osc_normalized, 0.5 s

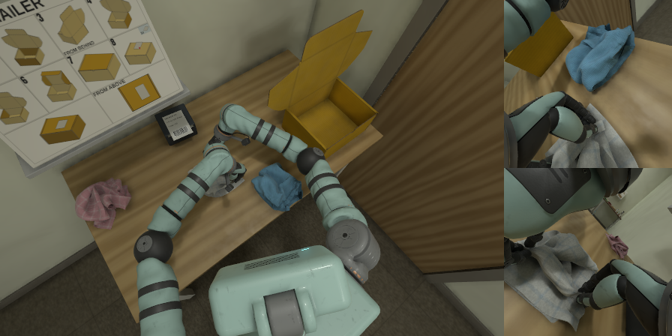R 615 -152 28, 0 0 -100, 6 100 0, 0, tips 13 32 105, 17 42 105, 5 41 105. L 501 -157 27, 0 31 -95, 0 95 31, 0, tips 12 -36 103, 16 -49 105, 3 -47 104. Base. Camera 196 24 897, 32 -28 -91, -60 -80 3

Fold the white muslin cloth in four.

[0.005, 0.012, -0.001, 0.000, 0.000, 0.000, 1.00, 0.000, 0.000, 0.000, 0.000, 0.000, 0.000, 0.000, 0.000, 0.000, -0.003, 0.009, 0.002, 0.000, 0.000, 0.000, 1.00, 0.000, 0.000, 0.000, 0.000, 0.000, 0.000, 0.000, 0.000, 0.000, 0.000, 0.000, 0.000]
